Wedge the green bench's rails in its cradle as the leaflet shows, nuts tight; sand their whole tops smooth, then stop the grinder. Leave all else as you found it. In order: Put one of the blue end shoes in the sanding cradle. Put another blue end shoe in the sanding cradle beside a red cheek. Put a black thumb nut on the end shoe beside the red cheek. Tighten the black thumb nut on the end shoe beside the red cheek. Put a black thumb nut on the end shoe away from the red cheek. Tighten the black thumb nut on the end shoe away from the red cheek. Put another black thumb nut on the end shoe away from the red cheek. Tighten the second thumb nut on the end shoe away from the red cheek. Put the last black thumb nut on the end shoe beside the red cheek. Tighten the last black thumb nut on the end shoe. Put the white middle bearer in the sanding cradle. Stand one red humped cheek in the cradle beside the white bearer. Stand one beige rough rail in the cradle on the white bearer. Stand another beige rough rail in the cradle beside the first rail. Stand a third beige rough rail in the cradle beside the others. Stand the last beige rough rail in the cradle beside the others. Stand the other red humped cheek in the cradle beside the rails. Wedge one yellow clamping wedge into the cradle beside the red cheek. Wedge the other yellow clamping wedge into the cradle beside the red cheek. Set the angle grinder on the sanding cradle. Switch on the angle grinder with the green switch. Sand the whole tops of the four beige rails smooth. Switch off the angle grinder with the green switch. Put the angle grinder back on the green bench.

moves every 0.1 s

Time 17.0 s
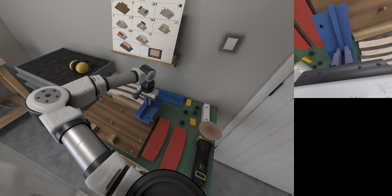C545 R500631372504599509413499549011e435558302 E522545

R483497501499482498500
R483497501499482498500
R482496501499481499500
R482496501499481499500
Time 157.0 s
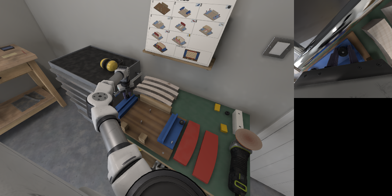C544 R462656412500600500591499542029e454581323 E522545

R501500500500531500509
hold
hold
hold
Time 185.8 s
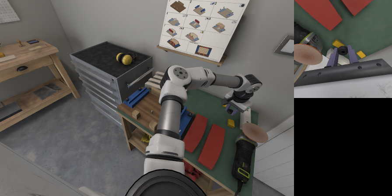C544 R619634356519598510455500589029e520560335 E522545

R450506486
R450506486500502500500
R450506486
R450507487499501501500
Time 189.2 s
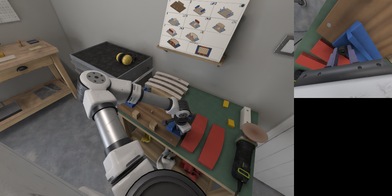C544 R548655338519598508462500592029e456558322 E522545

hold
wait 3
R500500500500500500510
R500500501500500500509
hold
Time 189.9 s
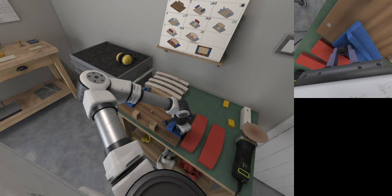C545 R548654338519598508462500592037e456558322 E522545

hold
hold
R500500500498500504500
R500501499496500510500
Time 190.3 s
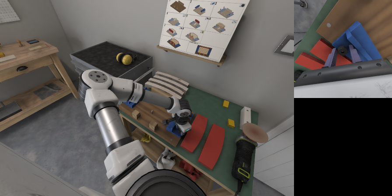C544 R548655338515599506462500592039e458557323 E522545

R500501500495500513500
R500501500495500512500
R500500500496500508500
hold
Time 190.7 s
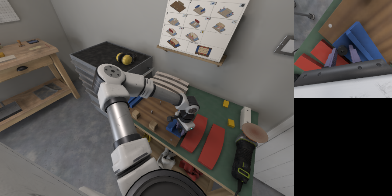C545 R548655338501600500462500592038e467555327 E522545

hold
hold
hold
hold
R500500500500500500480
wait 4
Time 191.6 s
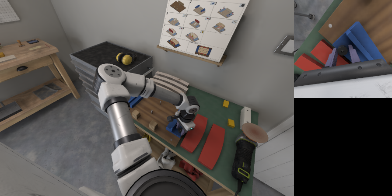C545 R548655338501600499462501592030e468555327 E522545

R499500500
hold
hold
R499500500500510500500
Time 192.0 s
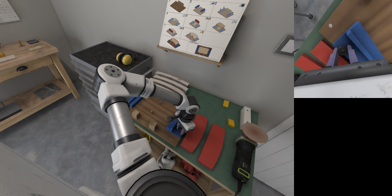C545 R548655338501600500463501593029e468555327 E522545

R499500500500531500500
R499500500500547500500
R499500500500553500500
R499500501500554500500
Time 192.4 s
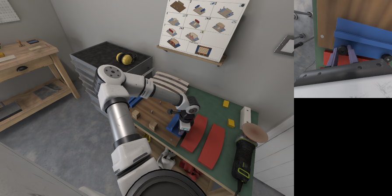C545 R548655338500600499529500596029e467556328 E522545

R499500501500554500500
R499500501500554500500
R499500502500554500500
R500500502500554499500
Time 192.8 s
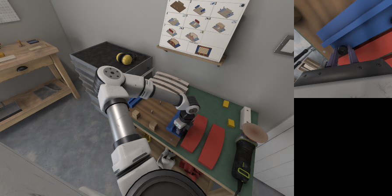C544 R548655338500600499589500546029e467557328 E522545

R500500502500554499500
R500500502501555500500
R500500502501555500500
R501500502501554499500
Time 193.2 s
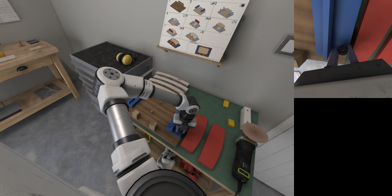C544 R548655338500600499597500477029e466558328 E522545

R501500502501554499500
R501500502500554499500
R501500502500554499500
R502500502500544499510
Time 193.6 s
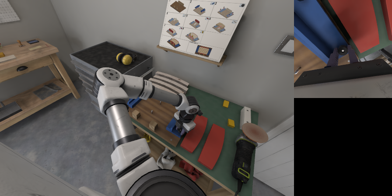C544 R548655338500600499545500411029e466559328 E522545

R502500502501523499509
R502500501501507499500
hold
hold
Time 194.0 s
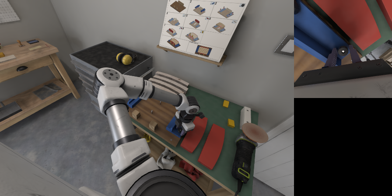C545 R548655338500600500534500406038e466559327 E522545

R500500500
R500500500500490500500
R500500500500469500500
R500500500500453500500
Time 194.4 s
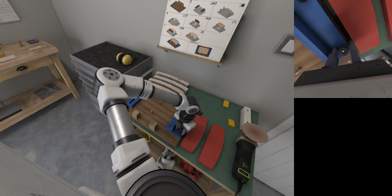C545 R548655338500600500560500420038e466559328 E522545

R500500500500447500500
R500500500500446500500
R500500500500446500500
R500500500500446500500
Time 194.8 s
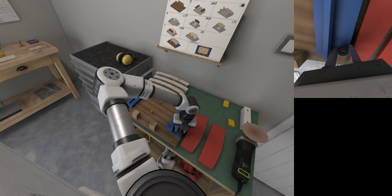C545 R548655338500600500598500478038e467558328 E522545

R500500500500446500500
R500500500500446500500
R500500500500446500500
R500500500500446500500
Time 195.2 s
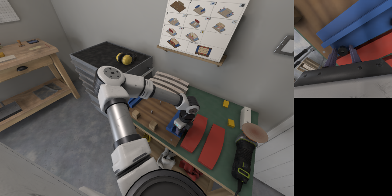C545 R548655338500600500577500564038e467557328 E522545

R500500500500446500500
R500500500500446500500
R500500500500446500500
R500500500500446500500
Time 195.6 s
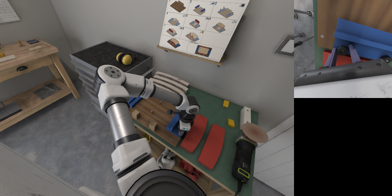C545 R548655338500600500507500600038e467557328 E522545

R500500500500446500500
R500500500500446500500
R500500500500446500500
R500500500500446500500
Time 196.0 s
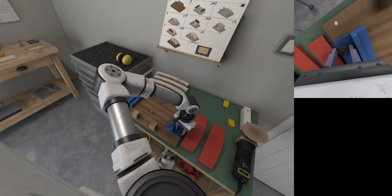C545 R548655338500600500433501574038e468555327 E522545

R500500500500446500500
R500500500500446500500
R500500500500446500500
R500500500500446500500
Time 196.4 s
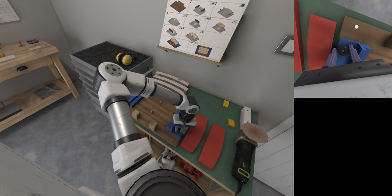C545 R548655338501600500400501502038e468554327 E522545

R500500500500446501500
R500500500500446501500
R500500500500446500500
R500500500500446500500
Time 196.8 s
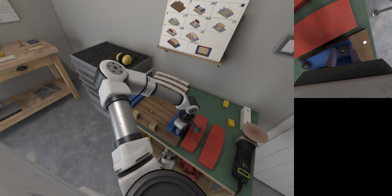C545 R548655338501600500429500429038e469552327 E522545

R500500500500446500500
R500500500500457500500
R500500500500478500500
hold
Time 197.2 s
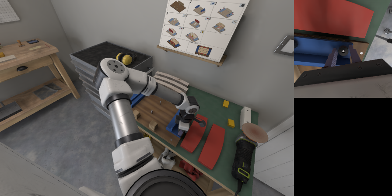C545 R548655338501600500472500404038e470551327 E522545

hold
R500500500500500500480
hold
hold
hold
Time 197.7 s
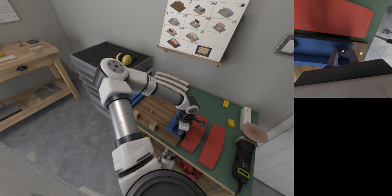C544 R548655338501600500472500404029e470551327 E522545

hold
hold
R500500501500502500500
R500500501500520500500
R500500501500541500500
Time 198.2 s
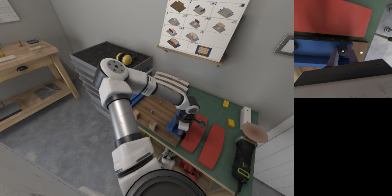C544 R548655338501600500468500405029e470551327 E522545

R500500501500552500500
R500500501500555500500
R500500501500555500500
R500500501500555500500
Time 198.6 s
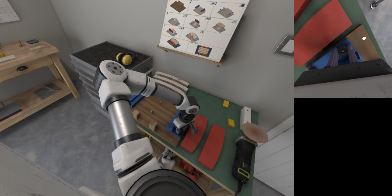C545 R548655338500600500407500463029e469553327 E522545

R500500501500554500500
R500500501500554500500
R500500501500555499500
R501500501500555499500
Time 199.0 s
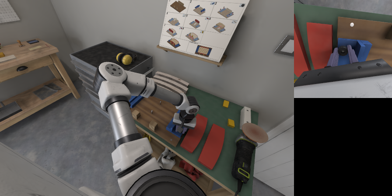C545 R548655338500600499409500542029e468554327 E522545

R501500501500554500500
R501500501500554500500
R501500501500554499500
R500500501500554499500
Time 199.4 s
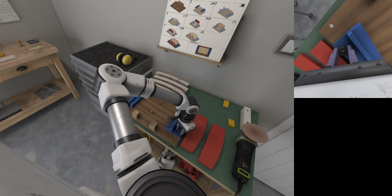C544 R548655338500600500467500594029e468556328 E522545

R501500501500554499500
R501500501500554499500
R501500501500554499500
R501500501500554500500
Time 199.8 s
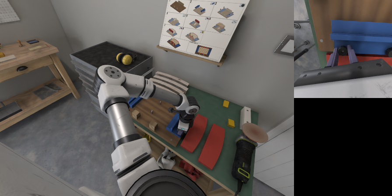C544 R548655338500600500546500589029e467557328 E522545

R501500501500554500500
R501500501500554499500
R501500501500554499500
R501500501500554500500
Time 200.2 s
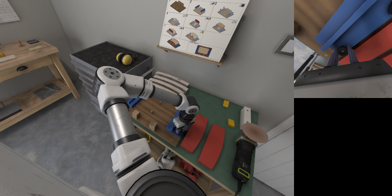C544 R548655338500600500596500529029e467558328 E522545

R501500501500554500500
R501500501500554500500
R501500501500554500500
R501500501500554499500
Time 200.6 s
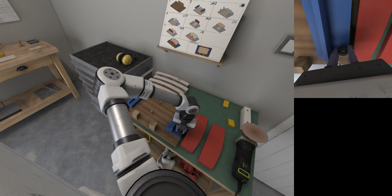C544 R548655338500600500587500451029e467558328 E522545

R501500501500554499500
R501500501500552500510
R501500501500534499500
R501500501500513499500
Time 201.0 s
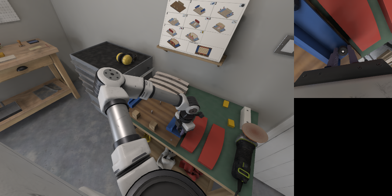C544 R548655338500600499536499407029e466559328 E522545

hold
R500500500500500500500
hold
R500500500500497500500
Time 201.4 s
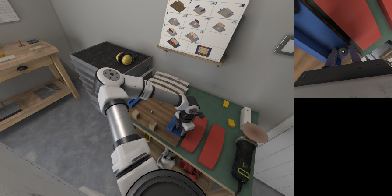C545 R548655338500600500534500406039e466559328 E522545

R500500500500481500500
R500500500500461500500
R500500500500451500500
R500500500500449500500
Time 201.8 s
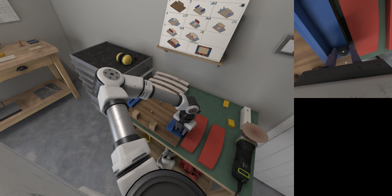C545 R548655338500600500573500432039e466558328 E522545

R500500500500448500500
R500500499500448500500
R500500499500449500500
R500500500500449500500
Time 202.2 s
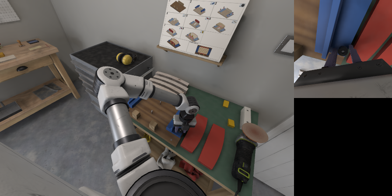C545 R548655338500600500600500503039e467558328 E522545

R500500500500448500500
R500500500500448500500
R500500500500449500500
R500500500500449500500
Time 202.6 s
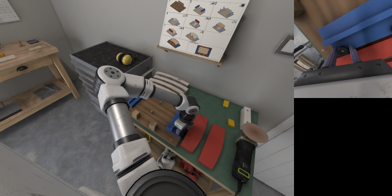C545 R548655338500600500570500572039e467557328 E522545

R500500500500448500500
R500500500500448500500
R500500500500449500500
R500500500500449500500
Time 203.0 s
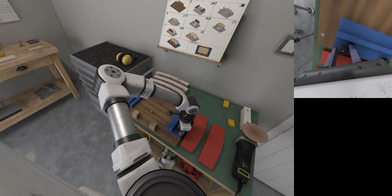C545 R548655338500600500500500600039e468556328 E522545

R500500500500448500500
R500500500500448500500
R500500500500448500500
R500500500500449500500
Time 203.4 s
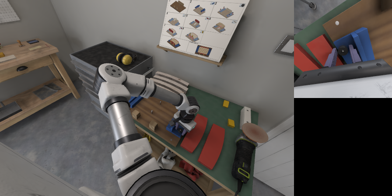C545 R548655338500600500430500571039e468555328 E522545

R500500500500449500500
R500500500500451500500
R500500500500468500500
R500500500500488500500
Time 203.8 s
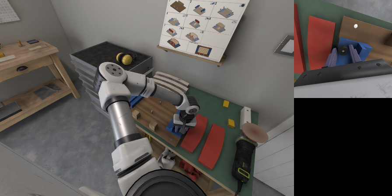C545 R548655338500600500401501514039e469554327 E522545

hold
R500500500500500500500
R500500500500500500480
hold
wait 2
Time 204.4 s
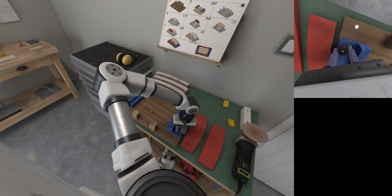C545 R548655338500600500401500512029e469554327 E522545

hold
hold
R500500500500502500500
R500500500500519500500
R500500500500539500500
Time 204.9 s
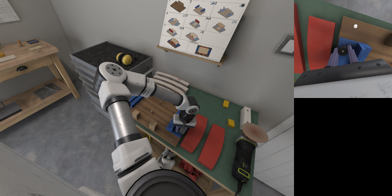C545 R548655338500600500401500517029e469554327 E522545

R500500500500550500500
R500500500500552500500
R500500500500551500500
R500500500500551499500
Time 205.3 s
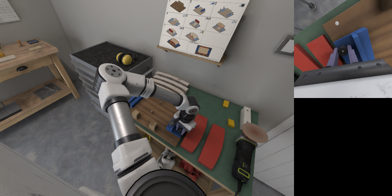C545 R548655338500600500445500584029e468555328 E522545

R500500500500552499500
R500500501500552500500
R500500501500552500500
R500500501500551500500
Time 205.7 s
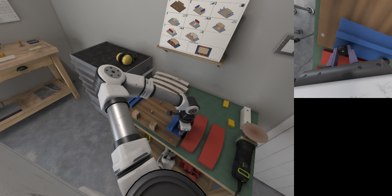C544 R548655338501600500520500598029e467556328 E522545

R500500501500551500500
R500500501500552500500
R500500501500552500500
R500500501500552500500
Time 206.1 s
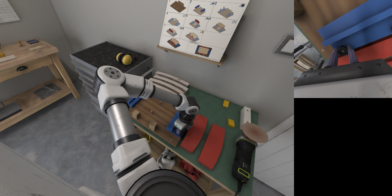C544 R548655338500600500582500557029e467557328 E522545

R500500501500552500500
R500500501500551500500
R500500501500551500500
R501500501500552500500
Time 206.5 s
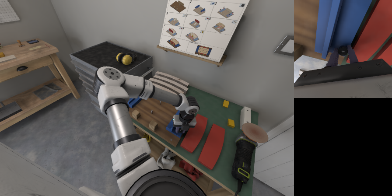C545 R548655338500600500599500483029e467558328 E522545

R501500501500552500500
R501500501500552499500
R501500501500552499500
R501500501500549500510
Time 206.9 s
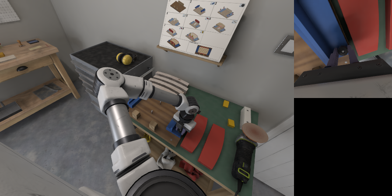C544 R548656338500600499559499419029e466559328 E522545

R501500501500532500500
R501500501500512499500
hold
hold
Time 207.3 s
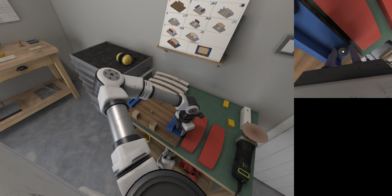C545 R548656338500600499533499406039e466559328 E522545

hold
R500500500500498500500
R500500500500481500500
R500500500500461500500
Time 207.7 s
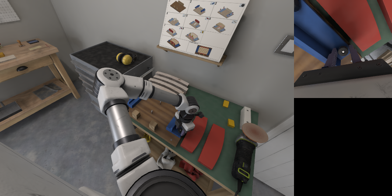C545 R548656338501600499544499410039e466559328 E522545

R500500500500451500500
R500500500500449501500
R500500500500448501500
R500500500500448500500
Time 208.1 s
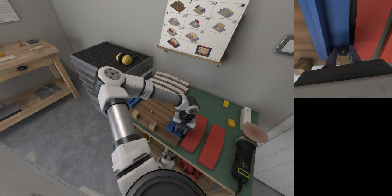C545 R548655338500600500594500465039e467558328 E522545

R500500500500448500500
R500500500500449500500
R500500500500449500500
R500500500500448500500
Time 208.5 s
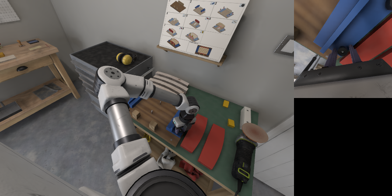C545 R548655338500600500592500540039e467557328 E522545

R500500500500448500500
R500500500500449500500
R500500500500449500500e499502500
R500500500500448500500
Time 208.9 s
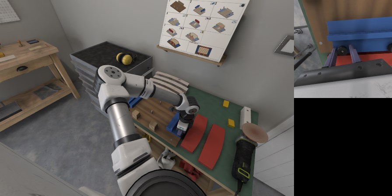C545 R548655338500600500538500592039e467557328 E522545

R500500500500448500500
R500500500500449500500
R500500500500449500500
R500500500500448500500
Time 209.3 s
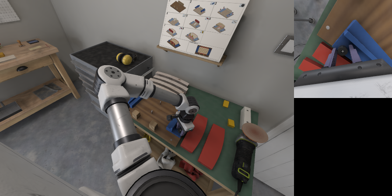C545 R548656338501600500463500593039e467557328 E522545

R500500500500448500500
R500500500500449500500
R500500500500449500500
R500500500500451500500
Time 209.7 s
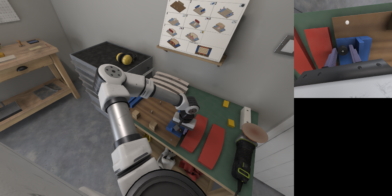C545 R548656338501600500409501541039e468556328 E522545

R500500499500468500500
R500500499500488500500
R500500500
R500500501500500500500
R500500500500500500479
